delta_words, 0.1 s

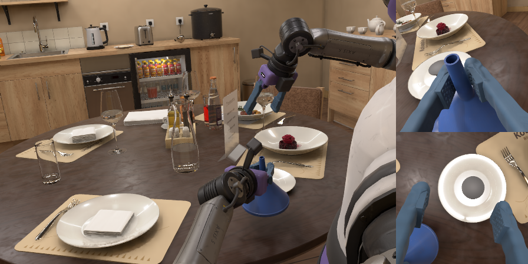R 153 264 974, -30 86 40, 89 11 44, 70. L 131 372 819, 52 15 84, 85 0 -52, 8. Camera 519, -2 31 95, 100 6 0

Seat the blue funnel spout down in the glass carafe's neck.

R left 14 up 49 near 15 tipnear 5 tipleft 2 L left 41 up 26 tipaway 6 tipright 4 close 8
